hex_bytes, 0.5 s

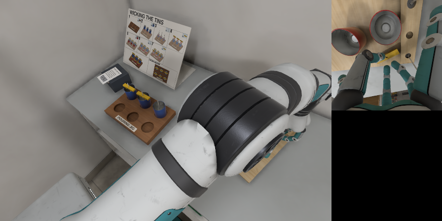R 351 624 325, 0 100 0, 92 0 -40, 23, tips 0 -20 146, 113 -36 129, 12 16 147, -11 16 146, -113 -36 129. Base. Camera 672, -10 80 60, 99 12 0

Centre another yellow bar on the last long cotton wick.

7F07F6909800800800CFE800800800800800800800800800800800800800800800800800800
